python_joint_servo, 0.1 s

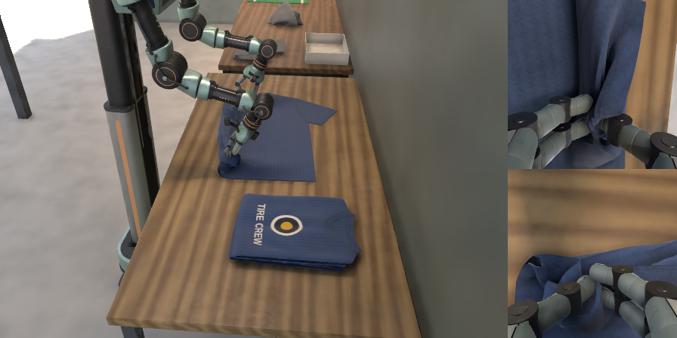R joints 10 -5 65 -1 -105 -96, 337 -188 53, -51 4 -86, -11 99 11, 0, tips 0 -5 142, 12 6 144, -12 7 145. L joints 0 3 82 8 -109 0, 306 236 70, -45 -9 -89, -89 2 45, 0, tips 0 9 143, 12 -7 144, -12 -7 144. Torso joints 945. Base. Camera 628 -1482 924, -13 81 -58, 99 16 0
right.servo_j([0.177, -0.082, 1.133, -0.021, -1.838, -1.671])
right.gripper.move(0.000)
right.move_thumb(0.000, -0.005, 0.142)
right.move_index(0.012, 0.006, 0.144)
right.move_middle(-0.012, 0.007, 0.145)
left.servo_j([0.004, 0.049, 1.423, 0.141, -1.894, 0.002])
left.gripper.move(0.000)
left.move_thumb(0.000, 0.009, 0.143)
left.move_index(0.012, -0.007, 0.144)
left.move_middle(-0.012, -0.007, 0.144)
torso.move(0.945)
base.move(0.000, 0.000, 0.000)

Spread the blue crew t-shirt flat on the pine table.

right.servo_j([0.256, -0.080, 0.974, -0.022, -1.808, -1.668])
right.move_thumb(0.000, 0.017, 0.128)
right.move_index(0.012, -0.013, 0.134)
right.move_middle(-0.012, -0.011, 0.135)
left.servo_j([0.081, 0.042, 1.269, 0.126, -1.869, -0.004])
left.move_thumb(0.000, -0.014, 0.129)
left.move_index(0.012, 0.011, 0.135)
left.move_middle(-0.012, 0.011, 0.135)
